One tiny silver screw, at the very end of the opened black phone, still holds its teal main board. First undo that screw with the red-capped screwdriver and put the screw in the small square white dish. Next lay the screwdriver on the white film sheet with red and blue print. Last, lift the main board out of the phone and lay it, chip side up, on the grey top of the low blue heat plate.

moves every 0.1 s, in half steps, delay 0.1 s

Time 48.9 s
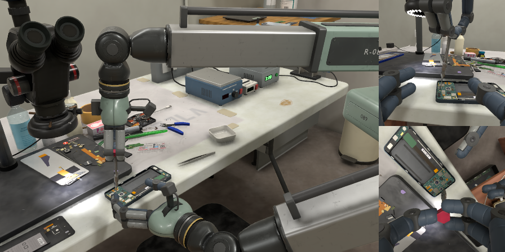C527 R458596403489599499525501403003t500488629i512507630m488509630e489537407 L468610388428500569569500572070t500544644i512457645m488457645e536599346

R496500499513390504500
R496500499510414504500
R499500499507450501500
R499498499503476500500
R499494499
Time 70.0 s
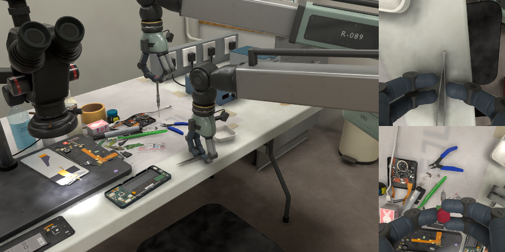C527 R475582482500600500583500445003t500488630i512508631m488509629e498524474 L506627445495600503549505413008t500512628i512488630m488488630e529563429

Lt500497499
Li500502500m500503500
hold
Li500503499
Lt500497499
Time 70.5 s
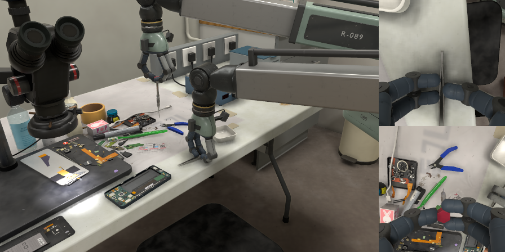C527 R475582482500600500583500445003t500488630i512508631m488509629e498524474 L506627445495600503549505413003t500510627i512490629m488490629e529563429

Lt500498500i500502500
Lt500499500i500501500
Lm500501500
hold
Lt500500501
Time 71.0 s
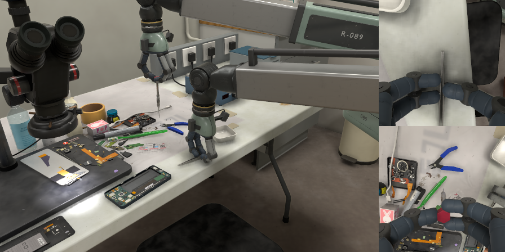C527 R475582482500600500583500445003t500488630i512508631m488509629e498524474 L506627445495600503549505413002t500510628i512491630m488491630e529563429

Li500500501
hold
Lm500501500
Li500500499
L500496497
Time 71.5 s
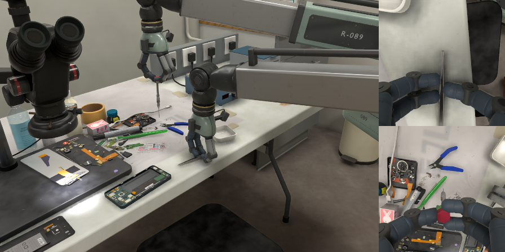C527 R475582482500600500583500445003t500488630i512508631m488509629e498524474 L506627445495600503549505413003t500510629i512490631m488490630e529563429

L500494497
Rm500494497 L500486497m500501500
L501478499i500501500
L501468499
L501462499
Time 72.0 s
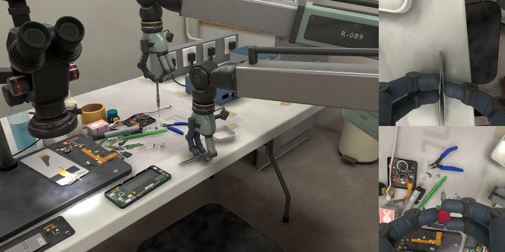C527 R475582482500600500583500445003t500488630i512508631m488509630e498524474 L506624445495600503549505413004t500511629i512490630m488490631e530560428

L496458496501494501500
L487460491502486504500
L472466480505470510500
L453474468509450514500
L440478459515436519500
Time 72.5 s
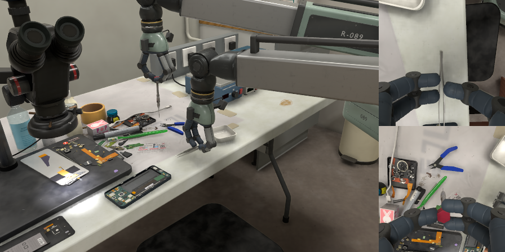C527 R475582482500600500583500445003t500488630i512508631m488509630e498524474 L504617444492600504556508417004t500511630i512490630m488490631e529555427

L432480453519430520500
L432480453522428520500
L432480453525428517500
L431482454528428517500m500500499
L432482453531430517500
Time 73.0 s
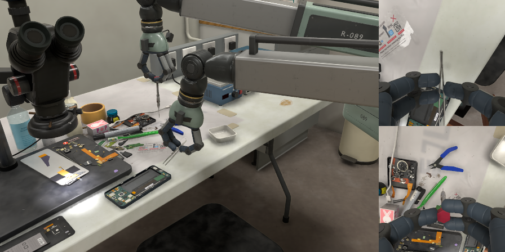C527 R475582482500600500583500445003t500488630i512508631m488509630e498524474 L489613434475596510587527458004t500511630i512490630m488490631e526553416

L432484453532432518500
L432482453533432517500
L431482454538434515500
L431482454542434513500
L431482454545436513500
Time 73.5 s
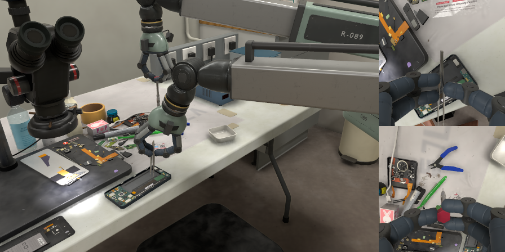C527 R475582482500600500583500445003t500488630i512508631m488509630e498524474 L473609424457589515590541515004t500511630i512490630m488490630e522554405

L432482453545438513500
L432482453546440512500
L432484453549442512500
L432484453553442510500
L431484454556444510500
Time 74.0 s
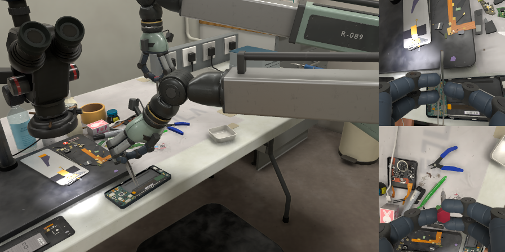C527 R475582482500600500583500445003t500488630i512508631m488509630e498524474 L455605413440577520563531571004t500511630i512490630m488490630e515557391

L435486455554448508500
L440488459550454507500
L456498468539466505500
L475512483523482504500
L491522492
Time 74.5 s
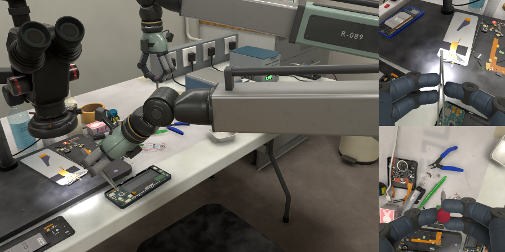C527 R475582482500600500583500445003t500488630i512508631m488509630e498524474 L442603405428566523533502595004t500511630i512490630m488490630e510562384

L498524496
L501518499
L501512499
L501508499
hold
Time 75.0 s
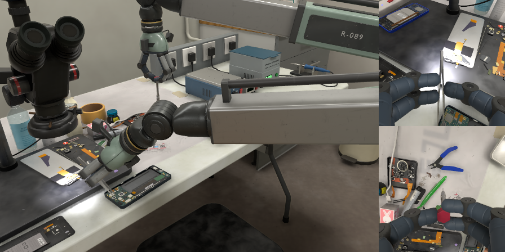C527 R475582482500600500583500445003t500488630i512508631m488509630e498524474 L441608404427564524531500595004t500511630i512490630m488490630e510566383

hold
hold
L503498500t500499498m500501500
L503500500t500498498
L504502501
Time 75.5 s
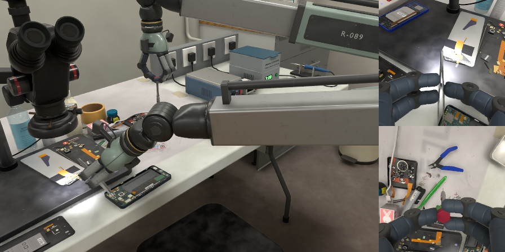C527 R475582482500600500583500445003t500488630i512508631m488509630e498524474 L441608404427564524531500595004t500510629i512490630m488490630e510566383

L504504501t500499500m500501500
L503506500m500501500
Lt500497502i500504501m500504501
L501502499
Lt500496501i500505500m500505500
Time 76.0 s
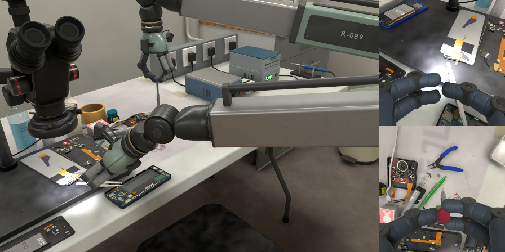C527 R475582482500600500583500445003t500488630i512508631m488509630e498524474 L442610405427564524531500595000t500507629i512493631m488493631e510567383

Lt500499499i500502499m500502499
Lt500498499i500502499m500502499
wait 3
R507500504501508501500 L506494497
R513502512503518506500 L511488497t500502500i500498500m500498500
R527506524505536512500 L522478493t500510501i500491500m500491500
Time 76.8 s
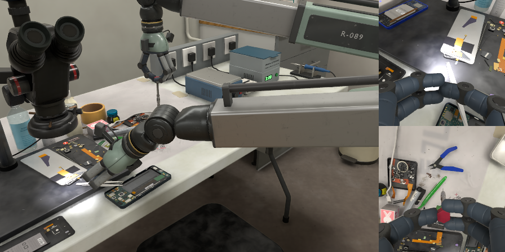C527 R475582482500600501582501443003t500488630i512508631m488509630e498525474 L442610404427564524531500595000t500505629i512495630m488495630e511567383

R537510536507552519500 L533470490t500517502i500485500m500485500
R551516548507570528500 L547462486t500516500i500484500m500484500
R560520559506582532500 L554458484499504501500
R564522563502590537500t500507496i500494497 L560462490493516507500t500505499
R566522565498592541500t500508495i500493496m500493497 L564470498488532516500
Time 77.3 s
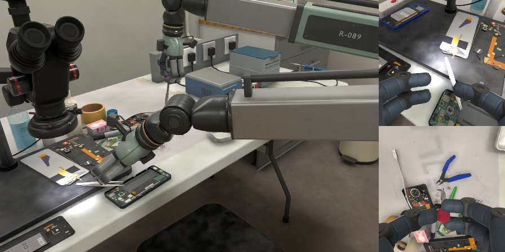C527 R484586493484598509545516412003t500488630i512508631m488509630e514528476 L451603402427564525533501594027t500523630i512479630m488479630e519562381

R566522565494590546500t500509494i500492495m500492496 L568484508480550528500
R566520565490588547500 L571494513475562537500
R563522565485586546500t500509495 L572498516471566544500
R560522562483580546500i500493496 L570500518471564550500
R546524547486560536500 L570500518470562554500
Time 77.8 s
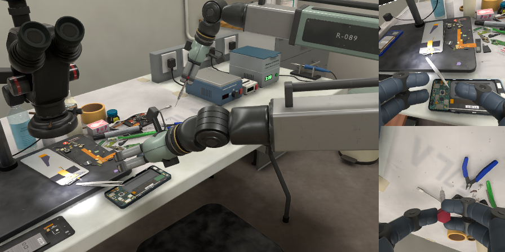C527 R499592509460589522468509406003t500488629i512508631m488509630e545539482 L468600406427550547566532568030t500524630i512477631m488477630e537566371

R533526529491538525500 L567500518472560558500
R515530513495520512500t500508496 L569500519472558561500
R506532505t500506497i500495497m500494497 L569500519474554565500
R501530501 L570500520475550569500
R501526499 L570498520477548573500
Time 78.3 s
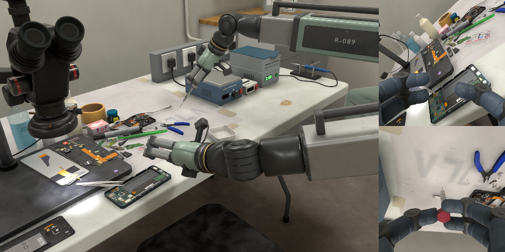C527 R503598513454585526451500413003t500488629i512508631m488509630e552545483 L482600410433532567564569532030t500524630i512477631m488477630e546573365

R501520499 L570500520479544578500
R500514497 L569500519480540579500
L565500518484534574500
L556498515486528566500
L542498513491520551500
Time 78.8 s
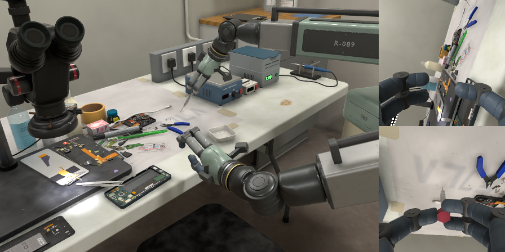C527 R503602513454585526451501413003t500488629i512508631m488509630e552549483 L499600415446506584516599504030t500524630i512477631m488477630e555587360

L527500508495512536500
L514500505495506520500
L507500501498504509500
hold
hold
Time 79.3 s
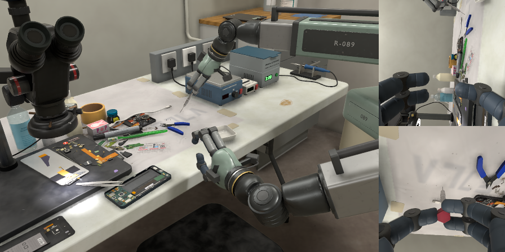C527 R503602513454585526451501413003t500488629i512508631m488509630e552549483 L503600417450500587500600500030t500524630i512477631m488477630e556590360

hold
R508504494t500506497i500496498
R515512489t500504498i500497499m500495497
R526524483500498500500i500498499
R532532480500496500500t500503498m500496498
R534540480500494500500
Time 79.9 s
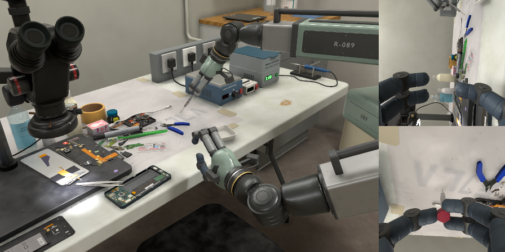C527 R505604512454585526451501413004t500488630i512508631m488509630e554551481 L503600417450500587500600500030t500524630i512477631m488477630e556590360

R530544481500490500500t500503499m500497499
R529546483500486500500
R525548485500482500500m500498500
R522550488500476500500i500497498
R517550491499472499500t500503498i500497497m500499501
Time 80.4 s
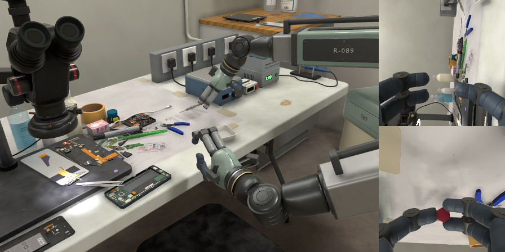C527 R512614508452585522459501409005t500487630i512509633m488508628e561559479 L503600417450500587500600500030t500524630i512477631m488477630e556590360

R512544492499472499500
R508536494499474499500
R506524497500480500500
R503516497500486500500i500499499
hold
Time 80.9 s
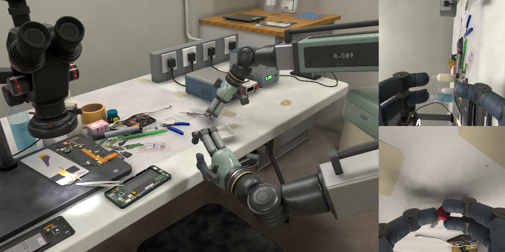C527 R515623506449585512477500403005t500487630i512509631m488509630e565566483 L503600417450500587500600500030t500524630i512477631m488477630e556590360

Rm500497499
Ri500499500
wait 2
R500498500t500501499m500498499
Rt500500499i500500499m500499500
Rt500498500i500503500m500502500
